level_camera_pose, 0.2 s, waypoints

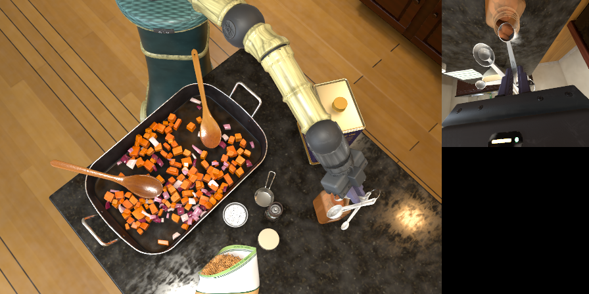R 342 1000 245, 52 75 -41, 62 0 79, 11. Camera 1239, 1 94 35, 100 -1 0
R585750311552575459562500579011

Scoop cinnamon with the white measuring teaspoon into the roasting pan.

R586749311552575459562500579000
